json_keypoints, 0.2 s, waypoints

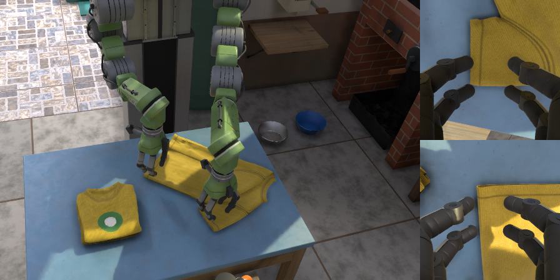R 407 -166 55, 0 0 -100, -71 71 0, 30, tips 18 -23 147, 18 23 146, -18 23 146, -18 -23 147. L 628 -35 55, 0 0 -100, -22 97 0, 36, tips 19 26 147, 18 -26 146, -18 -25 147, -18 25 147. Base. Camera 1344 -433 1096, -65 32 -68, 37 93 8
{"right": {"points": [407.0, -166.1, 175.2, 425.0, -183.6, 55.2, 389.7, -148.4, 55.1], "thumb": [18.4, -23.1, 146.7], "index": [18.4, 22.8, 146.5], "middle": [-18.4, 22.9, 146.4], "ring": [-18.4, -22.8, 146.6]}, "left": {"points": [628.3, -35.0, 174.9, 622.2, -7.4, 55.0, 634.8, -61.9, 54.8], "thumb": [18.6, 26.2, 146.5], "index": [18.4, -25.8, 146.4], "middle": [-18.4, -25.4, 146.7], "ring": [-18.4, 25.5, 146.7]}, "base": [0.0, 0.0, 0.000]}

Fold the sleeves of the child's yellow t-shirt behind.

{"right": {"points": [406.8, -166.0, 175.0, 424.9, -183.4, 55.1, 389.4, -148.1, 55.0], "thumb": [18.4, -23.1, 146.3], "index": [18.4, 23.1, 146.5], "middle": [-18.4, 23.3, 146.5], "ring": [-18.4, -23.2, 146.5]}, "left": {"points": [628.1, -35.0, 174.6, 621.8, -7.0, 54.7, 634.5, -61.9, 54.5], "thumb": [18.6, 26.4, 146.6], "index": [18.4, -26.1, 146.5], "middle": [-18.4, -26.5, 146.6], "ring": [-18.4, 26.5, 146.7]}, "base": [0.1, 0.1, 0.000]}
